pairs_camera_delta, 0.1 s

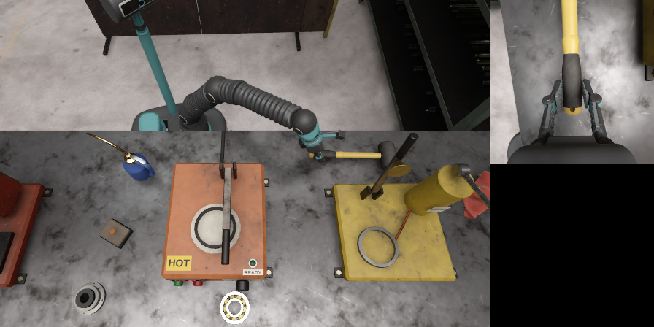R 284 -36 1092, 43 40 81, -5 90 -42, 33. Camera 994, 0 -42 -91

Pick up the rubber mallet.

position x=+2 y=-8 z=-16 rotation rx=-3.4 ry=-3.0 rz=+0.9 grip=-31
